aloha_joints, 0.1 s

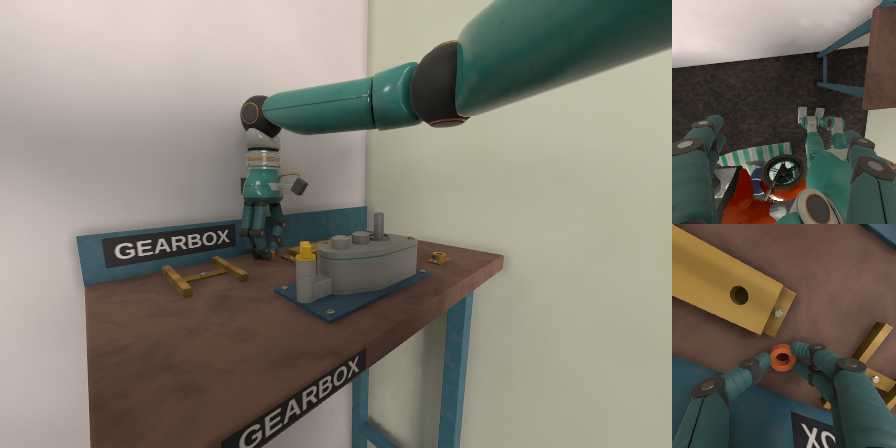R joints 107 53 -72 65 92 -89 -93, 640 -219 17, -3 2 -100, -62 79 3, 20, tips 0 -22 145, 12 15 146, -12 15 146. L joints 38 139 16 99 -38 102 -61, 366 328 344, 0 0 -100, 0 -100 0, 126, tips 0 75 145, 12 -74 147, -12 -74 147. Torso joints 367. Base. Head -34 10. Camera 170 -53 147, 81 -56 -17, -57 -82 0
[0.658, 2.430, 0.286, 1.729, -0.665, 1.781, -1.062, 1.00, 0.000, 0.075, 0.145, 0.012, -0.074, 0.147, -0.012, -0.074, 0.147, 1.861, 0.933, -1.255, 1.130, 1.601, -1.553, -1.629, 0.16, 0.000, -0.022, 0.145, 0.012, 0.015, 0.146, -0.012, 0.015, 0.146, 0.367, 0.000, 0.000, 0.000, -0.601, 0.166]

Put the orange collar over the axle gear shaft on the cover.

[0.660, 2.430, 0.286, 1.730, -0.664, 1.781, -1.061, 1.00, 0.000, 0.075, 0.145, 0.012, -0.074, 0.147, -0.012, -0.074, 0.147, 1.872, 0.965, -1.242, 1.173, 1.613, -1.581, -1.666, 0.04, 0.000, -0.010, 0.141, 0.012, 0.007, 0.143, -0.012, 0.006, 0.143, 0.367, 0.000, 0.000, 0.000, -0.600, 0.166]
